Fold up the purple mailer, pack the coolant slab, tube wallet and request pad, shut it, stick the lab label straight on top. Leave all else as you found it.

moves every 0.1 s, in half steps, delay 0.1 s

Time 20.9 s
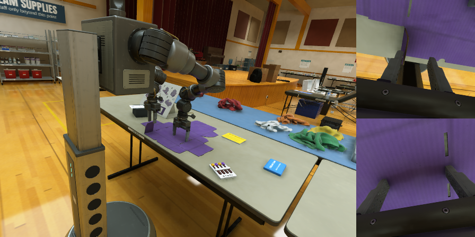C520 R518629516500600500571500429100e550528476 L470608528505600495570493429043e452517587

L490510600
L489520595
L483534589
L482544587
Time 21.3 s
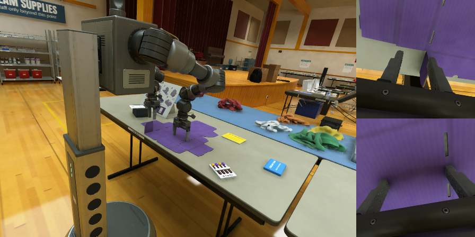C520 R518629516500600500571500429100e550528476 L467612548505600495570493429043e434517598

L482550587
L482550587e434512520
L480552586e442510515
L482546581
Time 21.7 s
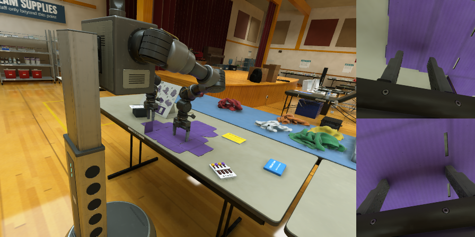C520 R518629516500600500571500429100e550528476 L462623567505600495570493429043e419520603

L489528549
hold
L502502502
hold
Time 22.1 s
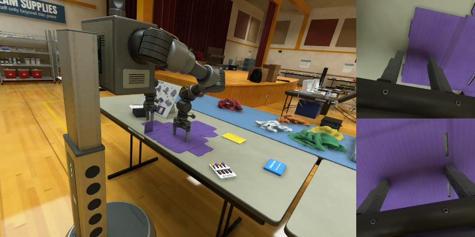C520 R518629516500600500571500429100e550528476 L461626573505600495570493429043e415521603

hold
L502512500
L502522498500498500500
L504518496
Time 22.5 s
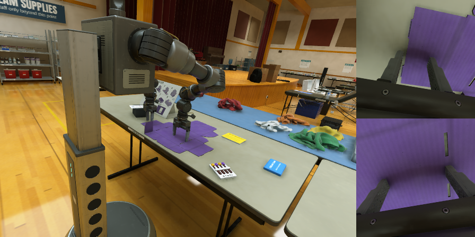C520 R518629516500600500571500429100e550528476 L461628573505600495570493429043e415522603

L506510497
L509504495
L511502493
L509496495
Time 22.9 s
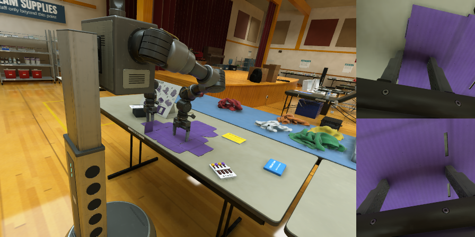C520 R518629516500600500571500429100e550528476 L461629572505600496571494430044e417524602

L511486495
L513468491
L517454486
L529446475
